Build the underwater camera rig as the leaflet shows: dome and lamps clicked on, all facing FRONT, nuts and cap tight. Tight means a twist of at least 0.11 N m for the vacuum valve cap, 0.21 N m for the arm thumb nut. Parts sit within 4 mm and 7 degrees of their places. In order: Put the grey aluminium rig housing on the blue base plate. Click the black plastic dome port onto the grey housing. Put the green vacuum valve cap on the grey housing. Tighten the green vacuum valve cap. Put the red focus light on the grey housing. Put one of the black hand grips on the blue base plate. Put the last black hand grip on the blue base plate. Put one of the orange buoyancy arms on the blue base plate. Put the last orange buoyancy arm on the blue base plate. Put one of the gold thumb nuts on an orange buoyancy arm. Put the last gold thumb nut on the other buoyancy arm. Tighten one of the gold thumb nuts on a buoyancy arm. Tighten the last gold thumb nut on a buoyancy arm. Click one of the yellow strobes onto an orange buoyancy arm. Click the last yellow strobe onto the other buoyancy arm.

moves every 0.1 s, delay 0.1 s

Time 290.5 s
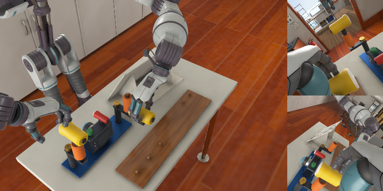C544 R427674392505600504563493577064t521516653i534600655m509600655e309615409 L500702441496600493560508580047t521475653i533407655m509408654e529658574

R487494487 L478466541501501501500e511487533
R494498494 L478468541501502501500e509487531
L479471539e508488528
L483483531e505493523
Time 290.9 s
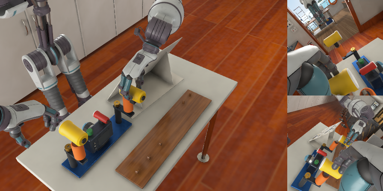C544 R420670386505600505563493577064t521516653i534600655m509600655e306614411 L491688457496600492561508579047t521475653i533407655m509408654e534652588

L488495522
L493505511
L498507504
L500506500
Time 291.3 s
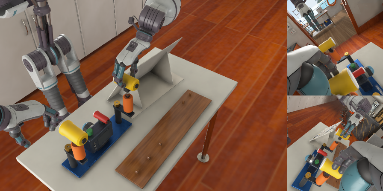C544 R420670387504600504563494577064t521516653i534600655m509600655e306615410 L485685467496600493561508578047t521475653i533407655m509408654e535651596

hold
R500499500
hold
hold
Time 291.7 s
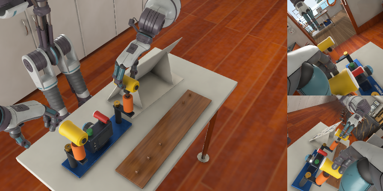C544 R420670386504600504563494577064t521516653i534600655m509600655e306615410 L485686467495600493561508578047t521475653i533407655m509408654e535652596

hold
hold
L501498499
hold
hold
